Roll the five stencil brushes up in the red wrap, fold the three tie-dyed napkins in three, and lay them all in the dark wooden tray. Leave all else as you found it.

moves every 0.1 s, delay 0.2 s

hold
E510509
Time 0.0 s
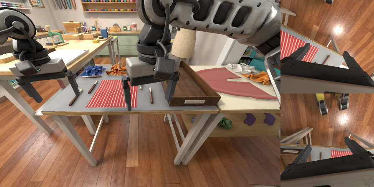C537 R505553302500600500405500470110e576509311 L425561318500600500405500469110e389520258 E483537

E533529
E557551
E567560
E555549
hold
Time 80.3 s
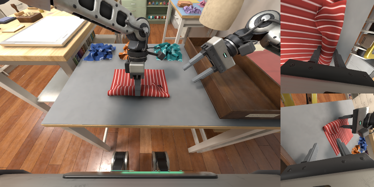C553 R545569321430570485429434525060e620538267 L496585312500591459497459409040e442502300 E500553

L501498499484500500500e504529509
L500498500484500500500
L499499500484500500500
R500500500 L500499499484500500500
L500499499485500500500
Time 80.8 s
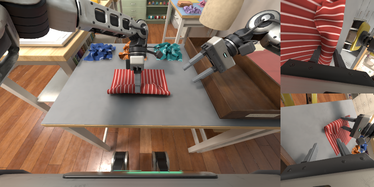C553 R545569321430570485429434525060e620538267 L496583312501575433497433425040e446516304 E500553

L500500499491501500500
hold
hold
hold
L500500499500499501506
L500499498500499501509
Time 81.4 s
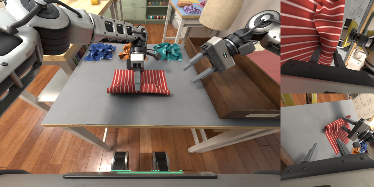C553 R545569321430570485429434525060e620538267 L496583312500564423496424436040e450523305 E500553

L500501501
L500501504500500500503
L500500506501500500500
L500501509503500500508
L500501510507500500500
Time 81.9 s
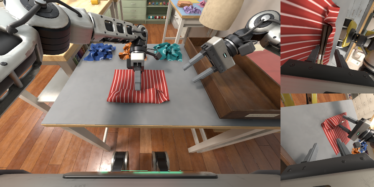C553 R545569321430570485429434525060e620538267 L497581313500564423497423436050e450523305 E500553

L499503511511499500507
L499502509515499500500
L499504507518500500507
L500504505519500500500
L500505504518500500500
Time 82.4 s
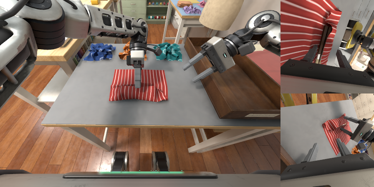C553 R545569321430570485429434525060e620538267 L497581316500576435497435424069e447515304 E500553

L499505502517500500500e491475493
L500505500517500500504
L500505500517500499500
L500506499517500499500
L500507499517500500500
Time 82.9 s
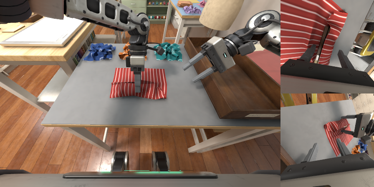C553 R545569321430570485429434525060e620538267 L497584317500593463497463407074e441502300 E500553

L500506498517500500504
L500505498516500500500
L500504499515500500500
L500502499509500500500
hold
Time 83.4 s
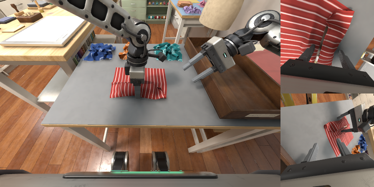C553 R545569321430570485429434525060e620538267 L497587316500600495497495400078e442491294 E500553

hold
hold
L497498501
L494496501500501500496
L490498502
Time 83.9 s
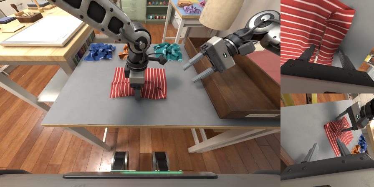C553 R545569321430570485429434525060e620538267 L496587316500600500497500400078e442490294 E500553

L488500503500501500496
L491502503e490504502
L496502501500500501496e493506503
hold
L499501500500500500500
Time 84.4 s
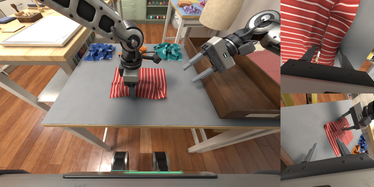C553 R545569321430570485429434525060e620538267 L492587317500600500496500400066e437491294 E500553

hold
L500501500500500500496
hold
L500500500500500500496
hold
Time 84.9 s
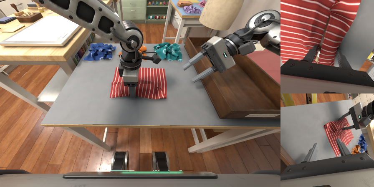C553 R545569321430570485429434525060e620538267 L491587317500600500496500400062e437491294 E500553

L500500500500500500496
hold
L500500500500500500496
hold
L500500500500500500496
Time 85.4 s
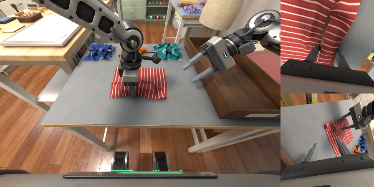C553 R545569321430570485429434525060e620538267 L491587317500600500496500400050e437491294 E500553

hold
L500500500500500500496
hold
L500500500500500500496
hold
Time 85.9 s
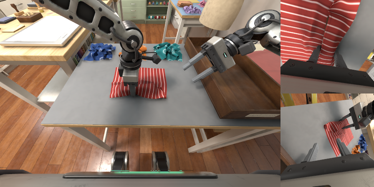C553 R545569321430570485429434525060e620538267 L491587317500600500496500400044e437491294 E500553

hold
hold
L500500500500500500496
hold
hold
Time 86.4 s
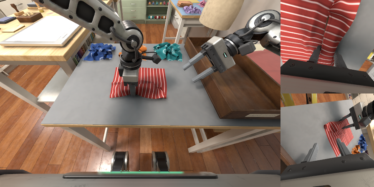C553 R545569321430570485429434525060e620538267 L491587317500600500496500400042e437491294 E500553

hold
hold
hold
R498499499496507498500 L500499498493500500500
R496498497492513496503e503492496 L500498496486499500500
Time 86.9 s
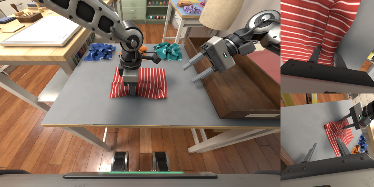C553 R545569321430570485429434525060e620538267 L491587317500600500496500400042e437491294 E500553

R495497495490515496500 L500497496484499500500
R494496495490516497500 L501496496484500501500
R494496494491516497500 L501496496484500501500
R493496494491515497500 L500496496484500500500
R492495494491515497500 L500496496484500500500
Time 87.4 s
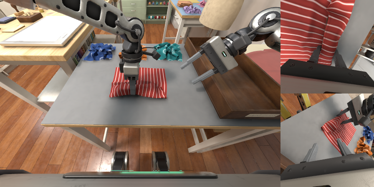C553 R542567318432573493436446555063e621535264 L491585315499596471497471404042e436500299 E500553

R492495493491516497503 L500496496484500501500
R492495493491516497500 L500496496484500501500
R491495494491516498500 L500496496484500501500
R491496494491516499500 L500497496484500500500
R491496494491516499503 L500497496484500500506
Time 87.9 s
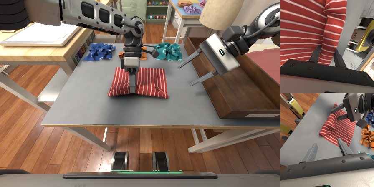C553 R538565315435576500454461580066e622533263 L491583313498582443497443418042e440511303 E500553

R490496495491516498500 L500496496484500501500
R489497496492516499500 L500496496484500501500
R489498497492516499500 L500497496483500501500
R489499498492515499500 L500498497484500501500e517521501
R488501499495510500500 L500498497485500500500e520515500
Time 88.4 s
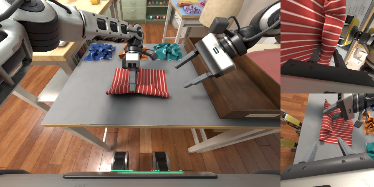C553 R532563312438578507481476595069e622531264 L491581311498560420498420440042e446523305 E500553

R488502500498505500503e496497508 L500498497489500500500e523501498
R485505500499504499500 L500499498494500501500e523491496
R482508500500504499500 L500499499498500500500e517490497
R480510500500504499500 L499500499499500500500e511493498
R479511500500504499500 Le503498500
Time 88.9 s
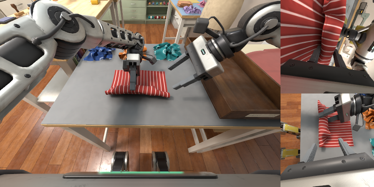C553 R524565312440579511493481598072e619531270 L491580310498545411498411455041e457524304 E500553

R479512500500504500503
R481512500499504500500 L500500499499500500500
R484510500499504499500
R487508500500504499500
R492505500
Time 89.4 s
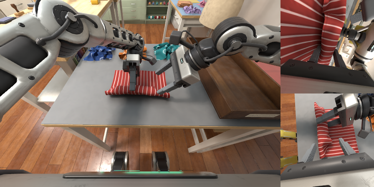C553 R513572312443581515501483598075e612532279 L491581309498544410499410456041e458524304 E500553

R497502500500501500500
hold
hold
hold
R496504497502501500500
R491510494504503500495
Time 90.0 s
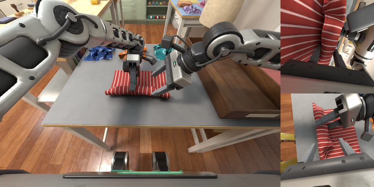C553 R511573312443581516503483598075e611533281 L491581309497544410499410456041e458524304 E500553

R489513494504503499500
R489513496504503499500
R489514499503502500497
R490514502
R492511503501500500497
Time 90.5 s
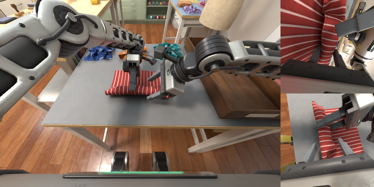C553 R506579310445580524508476597067e607536284 L491581309497544410499410456041e458524304 E500553

R494508503
R497505502501500500500
hold
hold
R500499500500500500496
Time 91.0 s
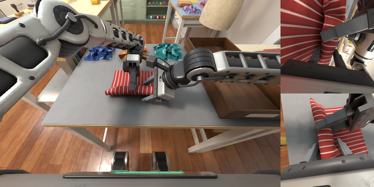C553 R503584311445579526508474596064e605539286 L491581309497544410499410456041e458524304 E500553

hold
R500500500500500500496
hold
R500500500500500500496
hold
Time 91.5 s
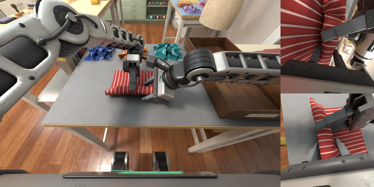C553 R503584311445579526508474596056e605539286 L491581309497544410499410456041e458524304 E500553

R500500500500500500496
hold
R500500500500500500496 L500500500500500500506
hold
R500500500500500500496
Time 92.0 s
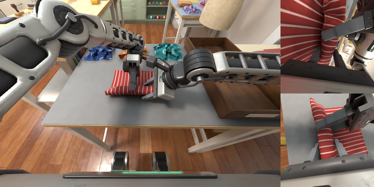C553 R503584311445579526508474596044e605539286 L491581309497544410499410456041e458524304 E500553

hold
R500500499500500500496
hold
R500500500500500500496 L500500500500500500506
L500500500500500500506
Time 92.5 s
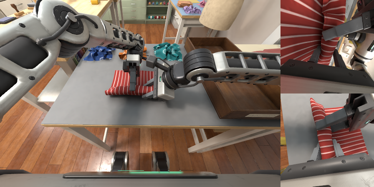C553 R503584311445579526508474596036e605539286 L491581309497544410499410456037e458524304 E500553

R500500501500500500496 L500500499500500500506
hold
R500499501500500500496 L500500499499500499506
hold
R500500502501501500496
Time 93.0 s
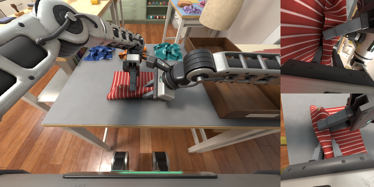C553 R503584311445580525507475596029e604539286 L491581309498545411499410455030e458524304 E500553

L500500499500500500506
R500500501500501500505
hold
hold
R500500500500500500500 L500500500500500500500
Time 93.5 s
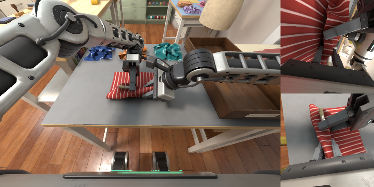C553 R503584311445580525507474596028e604539286 L491580309498544410499410456030e458524304 E500553

hold
hold
hold
hold
hold
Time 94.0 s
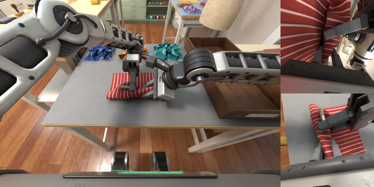C553 R503583311445580525507475596028e604539286 L491580309498545411500411455030e458524304 E500553

hold
hold
hold
hold
hold
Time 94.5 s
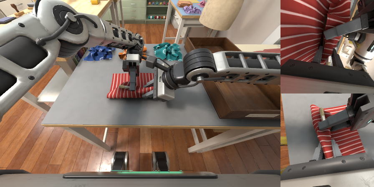C553 R503583311445580525507475596028e604539286 L491581309498545411500411455029e458524304 E500553

hold
hold
hold
hold
hold
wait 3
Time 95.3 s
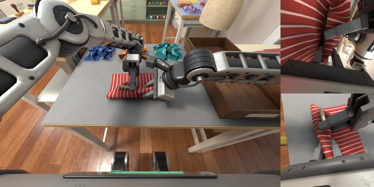C553 R503583311445580525507475596028e604539286 L491581309498545411500411455029e458524304 E500553

hold
hold
hold
hold
hold
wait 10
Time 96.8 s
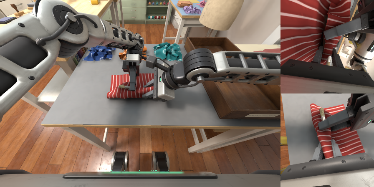C553 R503583311445580525507475596027e604539286 L491581309498545411500411455029e458524304 E500553

hold
hold
hold
hold
hold
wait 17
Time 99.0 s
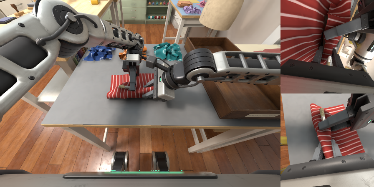C553 R503583311445580525507475596027e604539286 L491581310498545411500411455029e458524304 E500553

hold
hold
hold
hold
hold
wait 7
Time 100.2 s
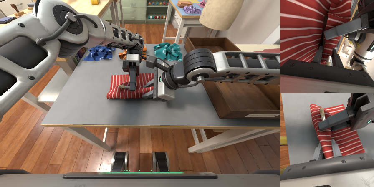C553 R503583311445580525507475596027e604539286 L491581310498545411500411455029e458524304 E500553

hold
hold
hold
hold
hold
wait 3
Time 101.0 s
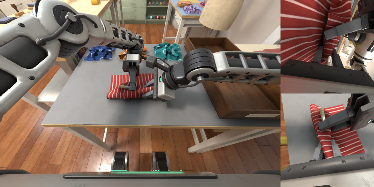C553 R503583311445580525507475596027e604539286 L491581310498545411500411455029e458524304 E500553

hold
L500500499500500499506
hold
hold
hold
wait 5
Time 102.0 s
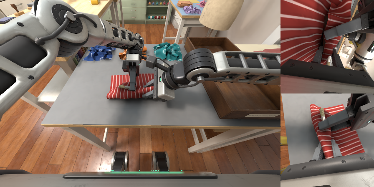C553 R503583311445580525507475596027e604539286 L491581309498545411500411455029e457524304 E500553

hold
hold
hold
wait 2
L500499499499500500510
L500498498499500500515
